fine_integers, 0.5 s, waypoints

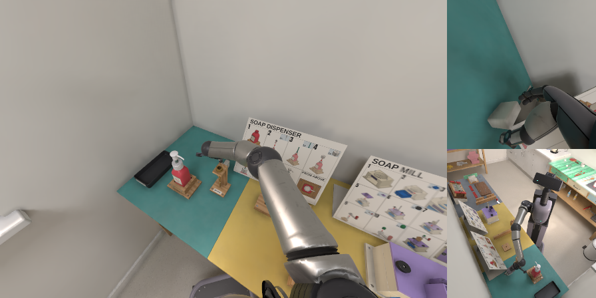R 628 -135 55, -17 -20 -96, 77 -64 0, 64, tips 12 1 104, 20 78 105, 5 77 105, -8 34 56. Base. Head -12 46. Camera 131 -17 682, 68 -14 -72, -20 -98 0
62753,-13452,5471,27204,12788,-3658,6417,1213,69,10434,1972,7758,10542,521,7735,10504,-813,3406,5550,0,0,0,-2022,7999

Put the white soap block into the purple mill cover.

62760,-13383,4619,27179,12848,-3603,5372,1213,619,10434,1972,7358,10542,521,7285,10504,-815,3405,5560,-24,-9,1,-2016,7998
